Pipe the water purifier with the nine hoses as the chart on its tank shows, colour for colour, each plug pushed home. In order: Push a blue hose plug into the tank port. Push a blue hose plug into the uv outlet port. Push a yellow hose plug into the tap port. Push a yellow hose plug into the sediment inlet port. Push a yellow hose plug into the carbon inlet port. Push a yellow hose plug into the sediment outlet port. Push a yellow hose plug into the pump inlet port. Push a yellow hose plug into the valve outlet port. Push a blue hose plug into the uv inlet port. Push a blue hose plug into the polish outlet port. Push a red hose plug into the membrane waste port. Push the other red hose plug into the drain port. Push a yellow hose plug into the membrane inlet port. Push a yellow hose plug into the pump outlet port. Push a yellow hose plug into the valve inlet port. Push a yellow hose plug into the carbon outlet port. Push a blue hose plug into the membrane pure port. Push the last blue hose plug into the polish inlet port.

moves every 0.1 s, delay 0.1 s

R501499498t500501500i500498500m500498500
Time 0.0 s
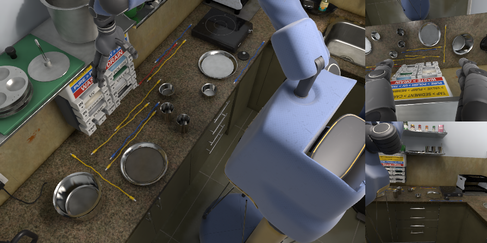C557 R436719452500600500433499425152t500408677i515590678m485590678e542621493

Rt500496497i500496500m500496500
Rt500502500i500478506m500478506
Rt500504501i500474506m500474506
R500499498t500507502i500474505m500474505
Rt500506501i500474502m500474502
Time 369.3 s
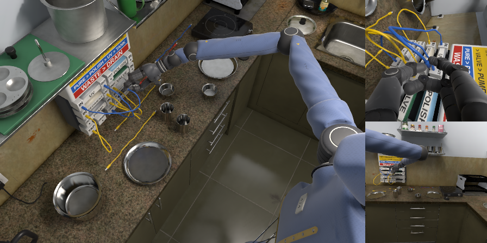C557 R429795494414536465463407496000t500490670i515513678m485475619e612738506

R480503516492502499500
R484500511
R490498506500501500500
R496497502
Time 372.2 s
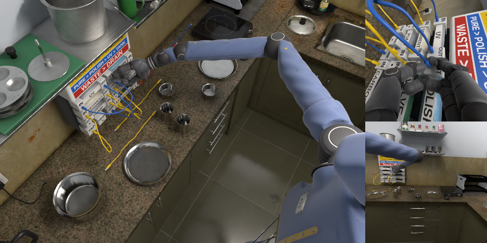C557 R416795505409533475464407508000t500490670i515513678m485475619e601742504

R494498502
R495497502
Rt500502498
R496498502t500503496
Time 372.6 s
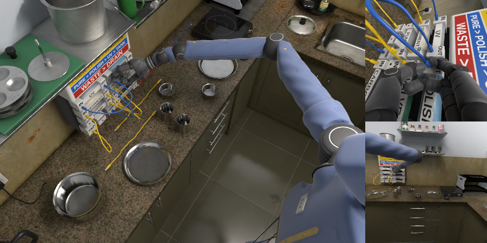C557 R415795506409533474464407507000t500489670i515512678m485475619e600742503

Rt500503496
Rt500506495
Rt500497497i500509500
Rt500495497i500511499
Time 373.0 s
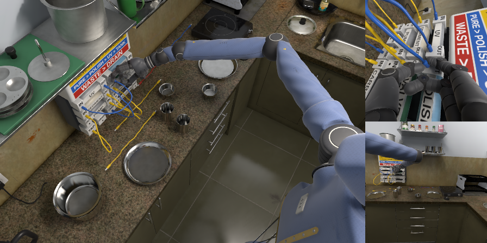C557 R414795506409533474464407507000t500486667i515509676m485475619e599742503

Rt500494498i500511499
Rt500497501i500514500
R502497497500500500500t500500504i500518503
Ri500521505
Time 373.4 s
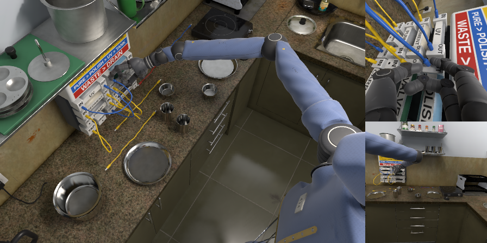C557 R414796507409533475464407508000t500480666i515521674m485475619e599742503

Rt500501504i500516505
Rt500500502i500509504
R498497500i500503504
Ri500498504
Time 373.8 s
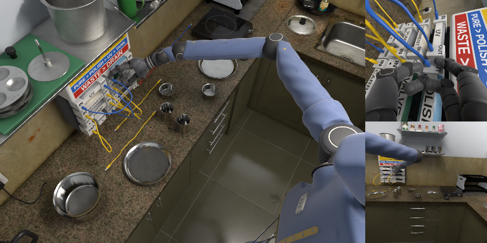C557 R414796506409533474464407507000t500481670i515528677m485475619e599742503

Ri500496503
Ri500496502
Ri500499501
Ri500503499
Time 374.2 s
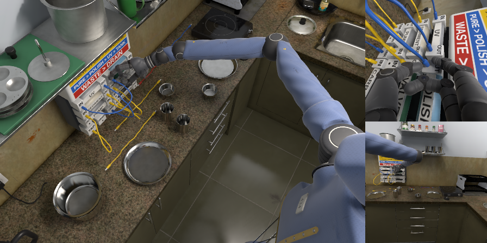C557 R414795506409533474465407507000t500481670i515520679m485475619e599742503

R503499497500501501500i500509498
R506499495500502502500i500510497
R511498491499503504500i500510498
R513498489499503505500t500501500i500501501
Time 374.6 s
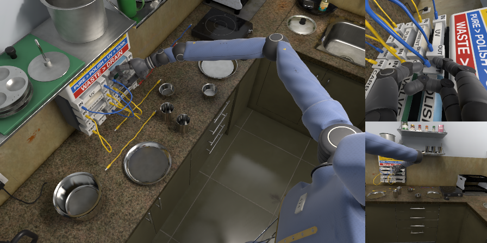C557 R415796505408531476466406508000t500481670i515527676m485475619e602743504

R512498491500503505500i500497502
R508498493t500502499i500495502
R504499496500501502500t500501499
hold
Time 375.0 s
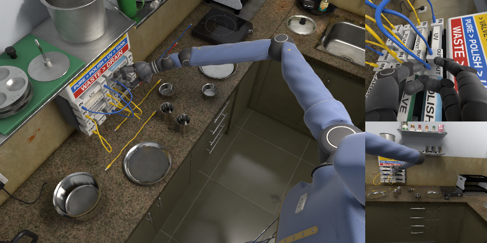C557 R419795503406526479472405510000t500482670i515526678m485475619e607745504

hold
hold
Rt500512499i500490500
Rt500515499i500479493
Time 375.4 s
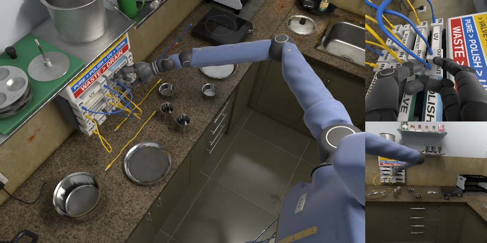C557 R419796503406525479472404510000t500483669i515525678m485475619e607745504

Ri500478492
Ri500482492
hold
hold
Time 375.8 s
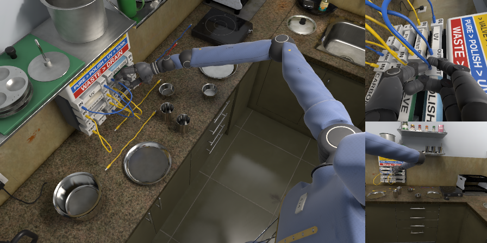C557 R419796503406525479472404510000t500493670i515511675m485475619e607745504

hold
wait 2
R495498502
R490499505
R487499506500500500500t500507496
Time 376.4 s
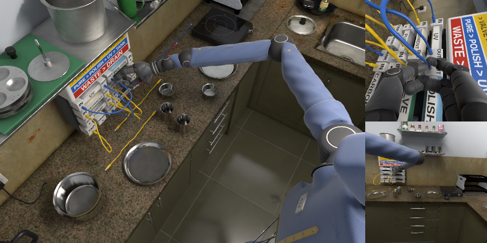C557 R418796503406525478472404510000t500493670i515509674m485475619e606746504

R486499508t500511493i500485492e482502497
R486499506t500513492i500480488
R487499508t500516491
Rt500521488
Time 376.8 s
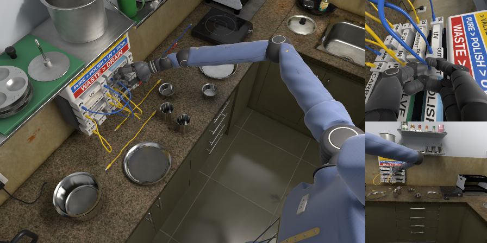C557 R416796504406525477472404510000t500492667i515507671m485475619e602746503

Rt500525485i500481491
R495498504t500525485
R501497501
R503496499
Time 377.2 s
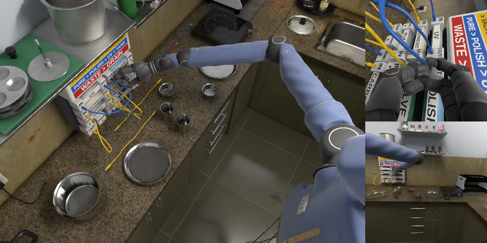C557 R417797504406525478472404510000t500496667i515508672m485475619e603746503

R504494499t500505499
R503493498t500507497
Rt500509495
Rt500512491
